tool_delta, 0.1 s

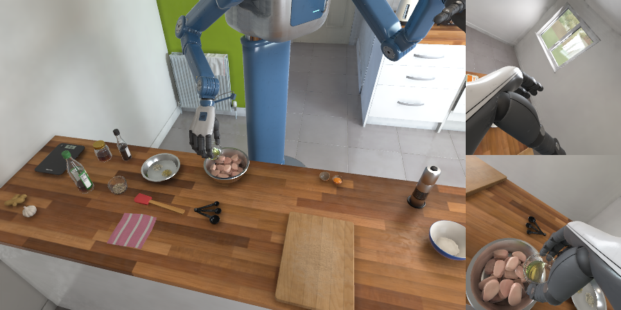R -157 921 1032, 8 100 -3, -31 0 -95, 71, tips 23 20 177, 29 113 178, 6 111 178, -17 106 173, -39 108 155. L 616 365 835, -60 17 -78, -80 -21 57, 136, tips 21 15 175, 30 -148 177, 6 -149 178, -18 -150 173, -40 -147 146. Camera 1064, -5 68 73, 100 7 0

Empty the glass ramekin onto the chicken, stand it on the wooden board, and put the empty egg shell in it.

R503503497501484493485t500519498i500489499m500493499r500500500l500500500 L500500500500500500500
